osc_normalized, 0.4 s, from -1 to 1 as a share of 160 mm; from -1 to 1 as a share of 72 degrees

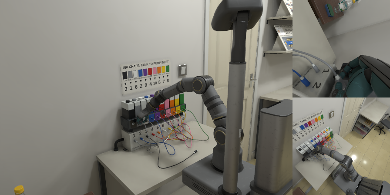R 591 123 179, 43 -6 -90, 14 99 0, 2, tips 14 28 91, 16 48 93, 5 38 52. Base. Camera -464 825 696, 79 -56 -26, -59 -81 -5

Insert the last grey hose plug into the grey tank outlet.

[0.005, 0.000, 0.000, 0.000, 0.000, 0.000, 1.00, 0.009, 0.055, -0.049, 0.011, -0.046, -0.057, 0.000, 0.000, 0.000, 0.000, 0.000, 0.000]
